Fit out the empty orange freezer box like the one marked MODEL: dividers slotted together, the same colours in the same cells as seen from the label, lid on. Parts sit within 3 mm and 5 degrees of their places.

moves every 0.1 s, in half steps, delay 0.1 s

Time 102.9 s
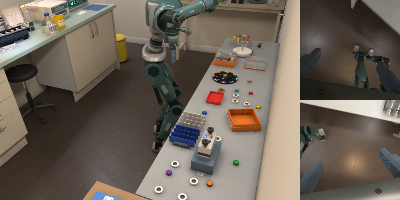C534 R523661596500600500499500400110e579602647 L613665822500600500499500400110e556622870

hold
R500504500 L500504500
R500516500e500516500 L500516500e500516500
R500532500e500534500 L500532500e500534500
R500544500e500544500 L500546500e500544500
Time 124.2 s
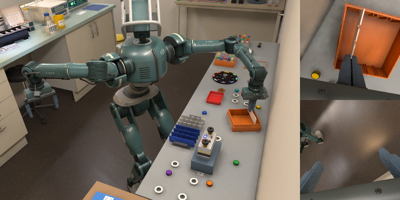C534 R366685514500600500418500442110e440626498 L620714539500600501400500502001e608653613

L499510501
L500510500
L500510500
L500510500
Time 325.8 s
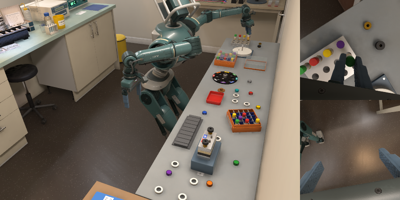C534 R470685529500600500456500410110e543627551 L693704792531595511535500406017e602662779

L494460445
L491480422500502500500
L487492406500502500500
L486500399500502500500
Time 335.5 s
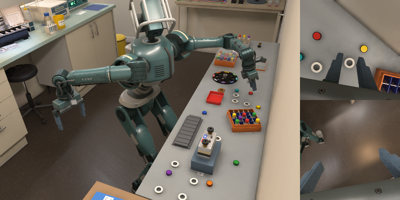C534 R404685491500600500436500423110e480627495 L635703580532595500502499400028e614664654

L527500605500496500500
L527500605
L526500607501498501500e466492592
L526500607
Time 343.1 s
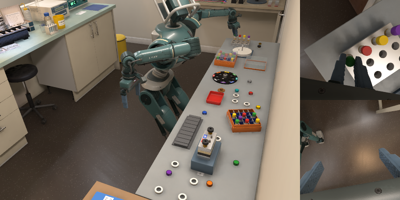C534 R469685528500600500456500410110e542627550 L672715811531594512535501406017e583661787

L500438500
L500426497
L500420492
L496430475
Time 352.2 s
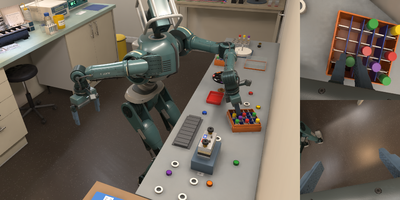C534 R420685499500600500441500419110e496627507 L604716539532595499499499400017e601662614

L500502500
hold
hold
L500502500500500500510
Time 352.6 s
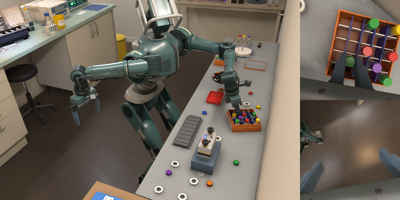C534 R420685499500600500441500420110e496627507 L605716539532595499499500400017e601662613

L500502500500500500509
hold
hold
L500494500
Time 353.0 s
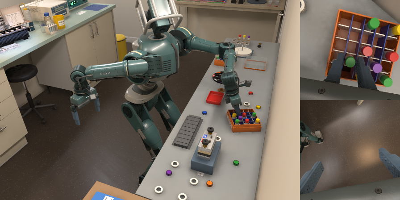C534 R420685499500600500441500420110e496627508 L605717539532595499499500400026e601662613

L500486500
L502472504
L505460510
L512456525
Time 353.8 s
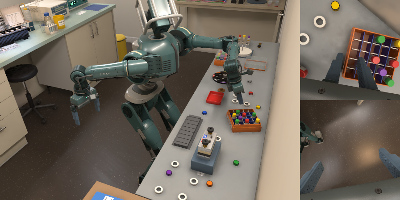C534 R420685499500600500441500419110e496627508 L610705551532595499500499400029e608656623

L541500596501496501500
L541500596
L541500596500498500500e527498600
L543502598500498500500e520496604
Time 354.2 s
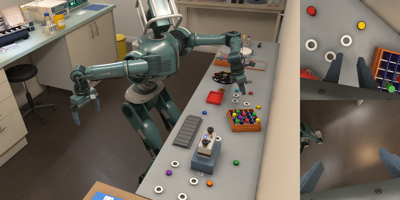C534 R420685499500600500441500419110e496627508 L619705573532595500502499400029e617657643

L543500598
L543500598503496500500
L541500596
L541500596
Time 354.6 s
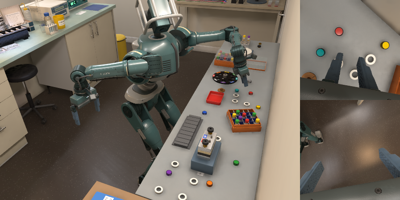C534 R420685499500600500441500419110e496627507 L629705594532595501504500400029e620657666

L541500596500498500500
L544500596500496500500
L543500595e472500589
L541500596501498501500
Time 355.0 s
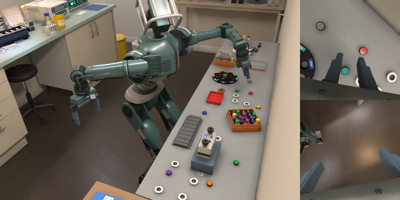C534 R420685499500600500441500420110e496627507 L638705616532595501505499400029e617659687

L541500596501496501500
L543502595
L543500595500498500500
L541500596500498500500
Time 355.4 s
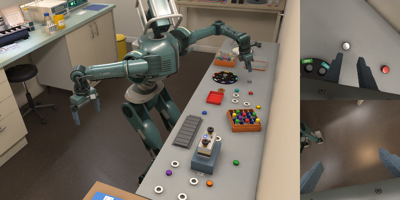C534 R420685499500600500441500420110e496627507 L647705637532595502507500400029e609660705

L541500596500496500500
L543500595
L543500595501498499500
L543500598501498499500
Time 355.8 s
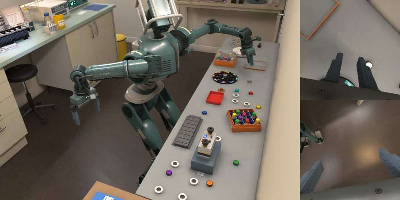C534 R420685499500600500441500419110e496627507 L656705658532595503509500400029e599662718

L544500596500498500500
L543500595500496500500
L543500595
L541500596501498499500
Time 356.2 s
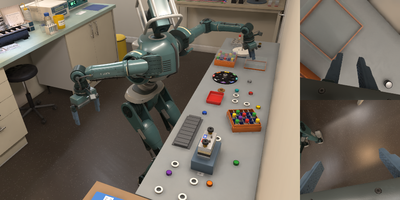C534 R420685499500600500441500419110e496627507 L666705680532595503511500401029e591663725

L541500596501498499500
L544498596500496500500
L544498596
L541500591501498499500
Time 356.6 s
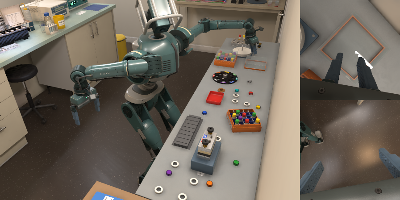C534 R420685499500600500441500419110e496627507 L675705701531595504513500401029e588663727

L535500580501498499500
L527500561
L520500540
L511500521
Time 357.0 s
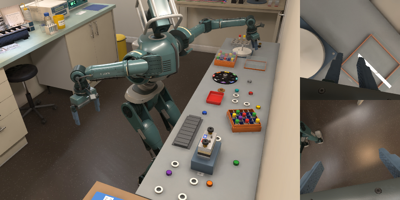C534 R420685499500600500441500419110e496627507 L682705717532595504514500401029e590663726

hold
L500500500
L500500500
hold
B500501501
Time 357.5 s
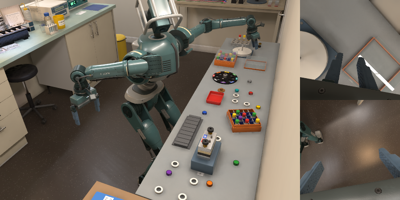C534 R420685499500600500441500420110e496627507 L683705719532595505514500401029e591663725

B500505502
B500510505
B500515507
B500519510
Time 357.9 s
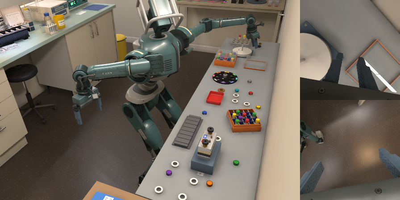C534 R423685500500600500442500419110e498627509 L683705723532595505515500401029e591663727

B500524512
B500527514
B500530515
B499533516
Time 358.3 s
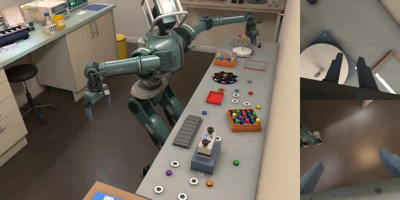C534 R435685506500600500445500417110e508627517 L686705739532595506519500402029e594663739

B499535517
B500536518
B500536519
B500536518
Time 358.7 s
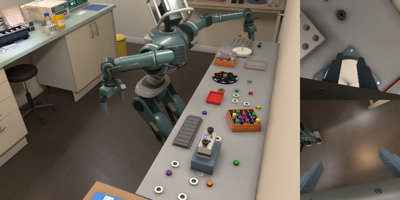C534 R450685516500600500449500414110e523627530 L689705761531595508524500403029e597663756

B499535518
B499534517
B500531516
B500528514
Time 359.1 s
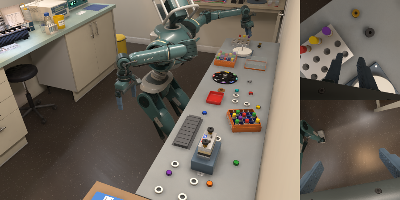C534 R465685526500600500454500411110e537627544 L690705784531595510529500404029e598663774

B500524512
B500521510
B500516508
B500512506
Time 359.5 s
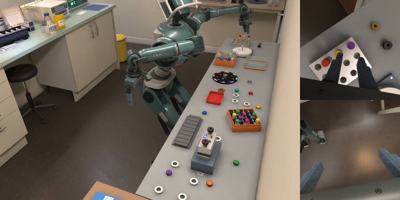C534 R475685533500600500457500410110e547627555 L690705799530595511533500405029e599663786

B500507504
hold
hold
hold
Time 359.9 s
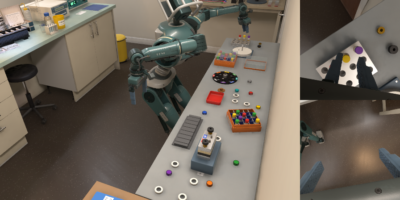C534 R477685535500600500458500409110e550627558 L690705803530595511534500406029e599663791

hold
hold
L499506501
L497514503
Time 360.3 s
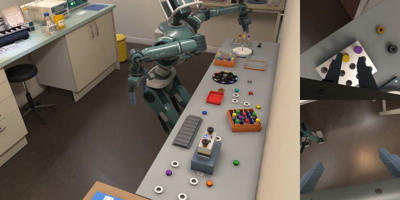C534 R477685535500600500458500409110e550627558 L690705803530595511533500406029e599663790

L495526506500498500500
L493534507
L495536506
L497536503
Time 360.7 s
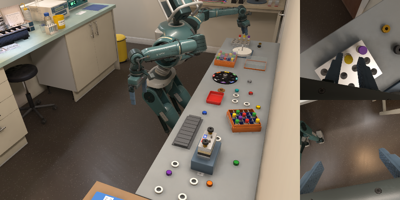C534 R477685535500600500458500409110e550627558 L689712804530595511534500406029e598663791

L500526500500500497500
L500516500
L500506500500500500500
hold
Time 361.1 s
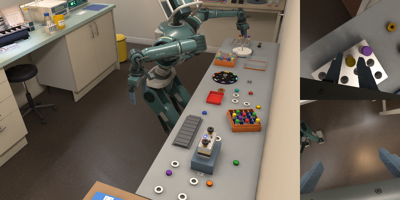C534 R477685535500600500458500409110e550627558 L689717804531594512534500406029e597663792

L500500500
L500500500500500500485
hold
hold
hold
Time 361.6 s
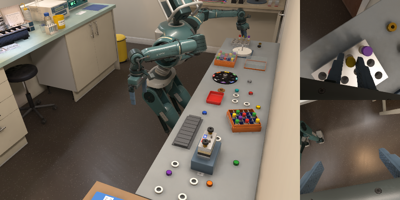C534 R477685535500600500458500409110e550627558 L689717804531594512534500406020e597663791

L500498500500500500495
hold
hold
L500492500
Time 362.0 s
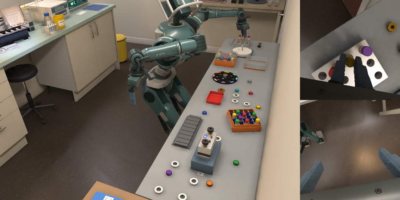C534 R477685535500600500458500409110e550627558 L689716804531594512534500406017e597663791

L500478500
L500458500
L500442500
L500428497
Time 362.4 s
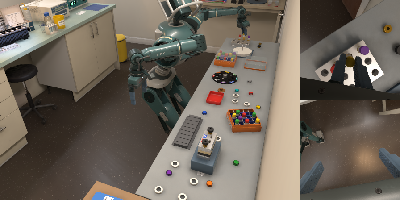C534 R477685535500600500458500409110e550627558 L689710804531594511534500406017e597663791

L498422493
L496432477
L495448459
L491468434500502500500
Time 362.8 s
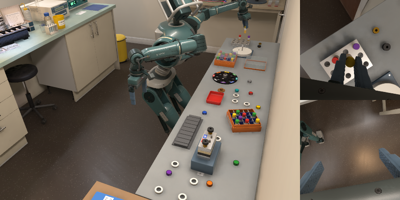C534 R477685535500600500458500409110e550627558 L688695801531594511535500406017e599662791

L489486413
L486496401500502500500
L484500397499504501500
L484500394
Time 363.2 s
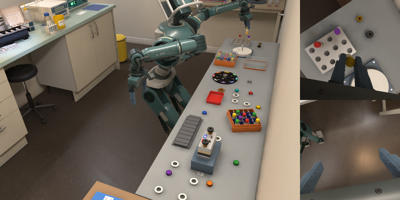C534 R477685535500600500458500409110e550627558 L686691781531594511533500406017e598662791

L485500393499502501500
L484502394500502500500
L484502394500504500500
L484500394
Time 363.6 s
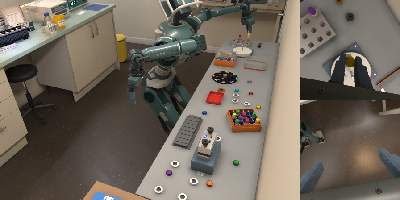C534 R477685535500600500458500409110e550627558 L682691758532594511531500405017e602662789

L485500396499502501500e540498472
Re499496501 L485500396499502501500e544492468
L484500394500504500500
L484500394500504500500
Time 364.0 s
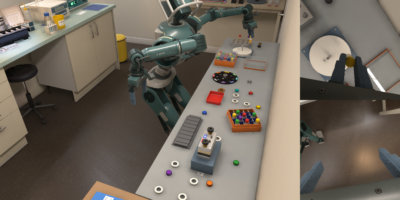C534 R477685535500600500458500409110e550627558 L679691735531594510530500404017e611661783

L485502396
L485500396500502500500
L485500393500504500500
L485500393e550492432
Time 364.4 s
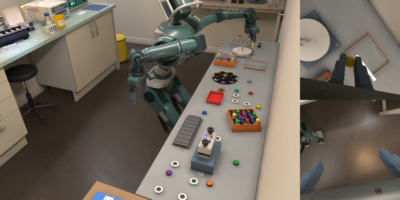C534 R477685535500600500458500409110e550627558 L676691711532594509527500404017e623661772

L485500396499502501500e547492426
L485500396500504500500e543490422
L484500394
L484500394
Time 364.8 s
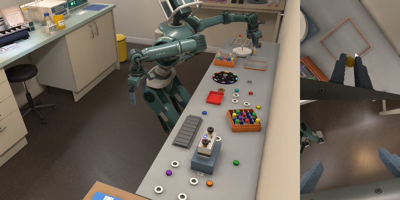C534 R477685535500600500458500409110e550627558 L672691688531595509525501403017e634659755

L484500394499502501500e526476414
L485500396500504500500e520472409
L487498394499504499500e514482409
L485500393
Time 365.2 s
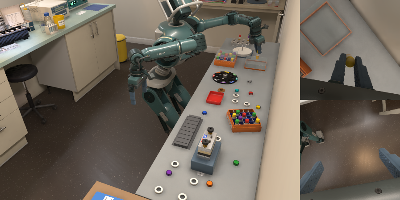C534 R477685535500600500458500409110e550627558 L669691664531595509524501403017e640655735

L485500396499502499500
L485502396500504500500
L484502394
L484500394499504499500
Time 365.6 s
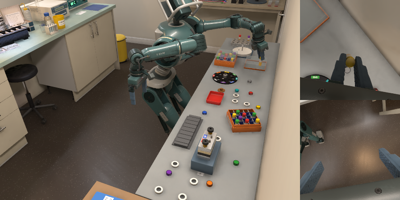C534 R477685535500600500458500409110e550627558 L666692641531595508522501402017e641654713

L485498396e472488402
L487498406
L489498418499502499500
L493500444
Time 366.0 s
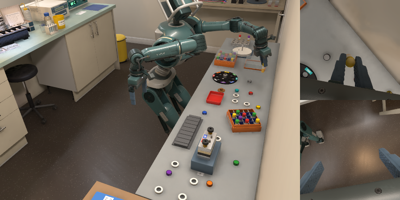C534 R477685535500600500458500409110e550627559 L662691620532595507520501402017e635652691

L496500466
L498500484
hold
hold
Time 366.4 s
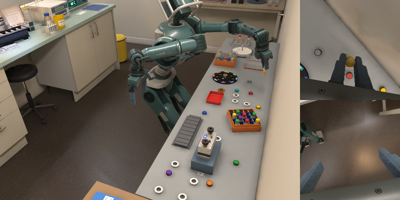C534 R477685535500600500458500409110e550627559 L661692613532594506520500402017e630652682

hold
B500499499
B500495498
B500490495
B500485493
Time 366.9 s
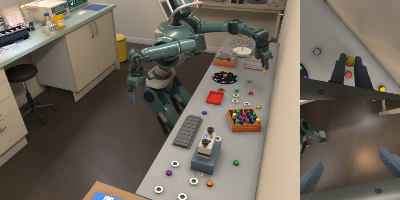C534 R476685534500600500458500409110e549627558 L661692611532595506519500402017e630652681

B500481490
B499476488
B499473486
B499470485
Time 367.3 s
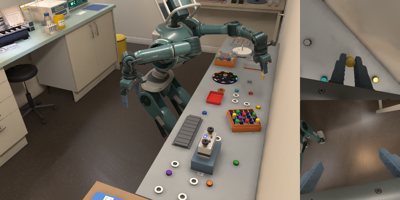C534 R467685528500600500455500411110e542627550 L654692599532595505516500401017e626652671

B500467483
B500465482
B499464482
B499464482
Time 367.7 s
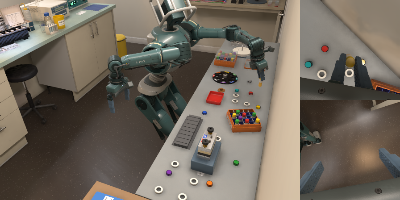C534 R453685518500600500450500413110e529627537 L644692579533594504511500401017e620652654

B499464482
B499465482
B499467483
B499469484
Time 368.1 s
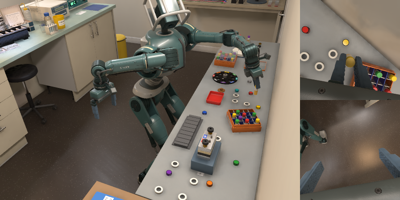C534 R437685508500600500445500416110e514627523 L631692559533594502505500400017e611652634

B500471485
B500475487
B500479489
B499484492
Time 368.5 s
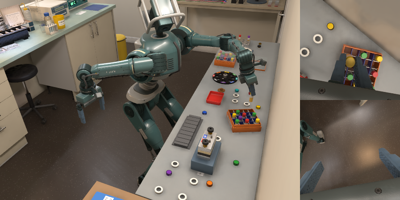C534 R425685501500600500442500419110e501627512 L620692544533594500501500400017e603652619

B500489494
B500494497
hold
hold
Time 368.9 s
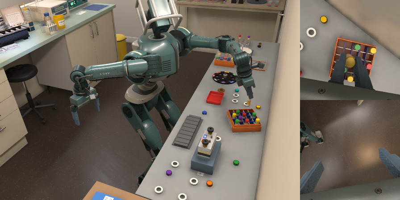C534 R420685499500600500441500420110e496627508 L616692538533594500499500400017e600652613

hold
hold
hold
L500508500
L501516501
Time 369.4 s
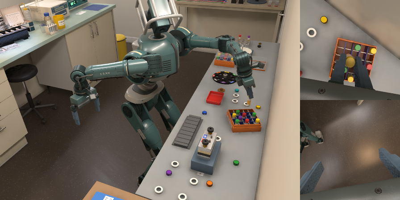C534 R420685499500600500441500420110e496627508 L617692539533594500500500400017e600652613

L501526501
L501532501
L501526501
L500518500
